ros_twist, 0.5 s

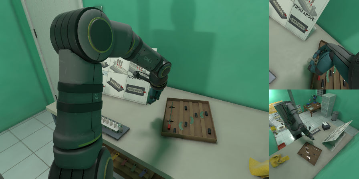R 481 91 101, -25 20 -95, 97 10 -24, 4, tips 15 26 91, 15 49 92, 5 38 53. Base. Camera -45 -219 507, 70 53 -48, 58 -81 -5

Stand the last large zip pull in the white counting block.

twist: {linear: {x: -0.090, y: 0.125, z: 0.002}, angular: {x: -0.54, y: -0.06, z: 0.04}}
gripper: {position: 0.000}
thumb: {thumb_x: 0.002, thumb_y: 0.002, thumb_z: -0.002}
index: {index_x: 0.002, index_y: -0.002, index_z: 0.000}
middle: {middle_x: 0.000, middle_y: 0.000, middle_z: -0.003}
cmd_vel: {linear: {x: 0.000, y: 0.000}, angular: {z: 0.000}}
